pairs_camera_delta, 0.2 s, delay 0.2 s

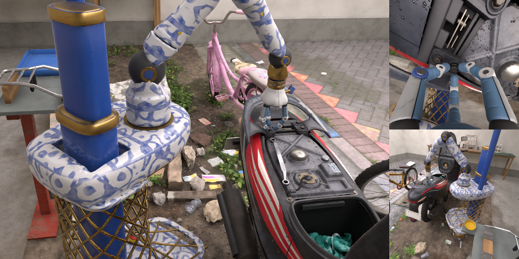R 268 -15 1369, -3 87 49, 16 49 -86, 21, tips 0 -18 147, 16 9 147, -16 9 147. Base. Camera 705, 3 -87 -49

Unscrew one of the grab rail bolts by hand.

position x=+0 y=+4 z=+2 rotation rx=-2.1 ry=+48.5 rz=+27.0 grip=+1 thumb thumb_x=+0 thumb_y=-1 thumb_z=+0 index index_x=+0 index_y=+0 index_z=+1 middle middle_x=-1 middle_y=+0 middle_z=+1 | base forward=+0 left=+0 turn_left=+0.0
